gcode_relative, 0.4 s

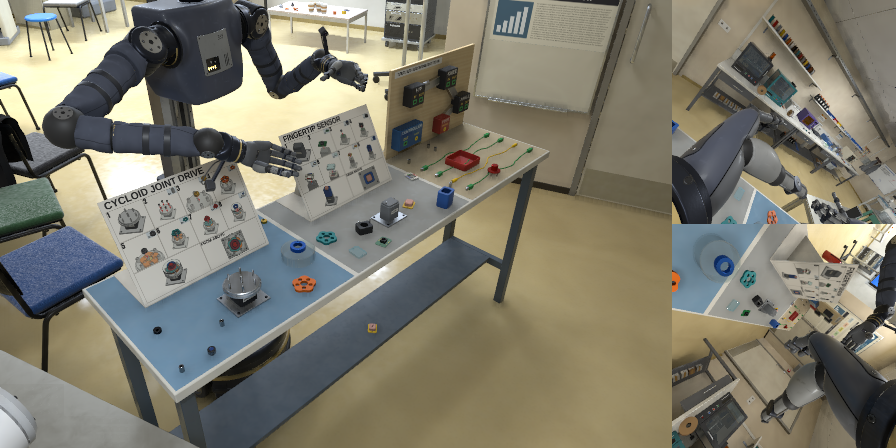R 525 -205 332, 93 28 -23, -36 83 -42, 96, tips 15 -12 123, 21 106 124, 4 106 125, -13 107 122, -28 104 102. L 461 166 464, 35 -93 -7, -94 -35 -6, 96, tips 15 12 123, 21 -106 124, 4 -106 125, -13 -107 122, -28 -104 102. Base. Camera 1218 -1165 963, -42 72 -56, 86 51 1

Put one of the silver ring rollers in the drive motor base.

T1 G91 G1 X6.3 Y-60.2 Z-67.5 A28.8 B42.4 C-25.5 S96.0
